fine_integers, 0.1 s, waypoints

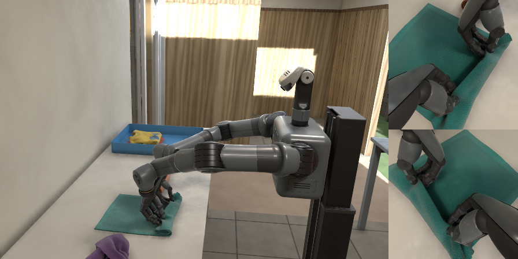R 555 -76 839, -64 7 -77, 75 30 -59, 1, tips 18 42 122, 25 60 125, 6 59 125, -13 52 121. L 564 66 839, -64 6 -76, -67 44 60, 0, tips 18 -44 121, 25 -60 125, 6 -57 124, -13 -53 121. Base. Camera 321 1264 1605, 10 -95 -30, -99 -11 3
55516,-7623,83881,-15052,-19997,4622,65,1814,4226,12196,2467,6008,12518,560,5875,12510,-1301,5204,12140,56421,6576,83876,13139,-21529,-5509,0,1805,-4447,12064,2469,-6020,12474,560,-5750,12377,-1310,-5303,12104,0,0,0

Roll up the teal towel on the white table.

56056,-7745,83946,-14681,-20322,4782,0,2120,7050,10683,2276,3908,11629,560,4708,11997,-1308,5180,12136,56533,6597,83937,13458,-21283,-5376,0,2129,-6881,10747,2287,-4010,11660,560,-4976,11988,-1327,-5385,12106,50,0,-1
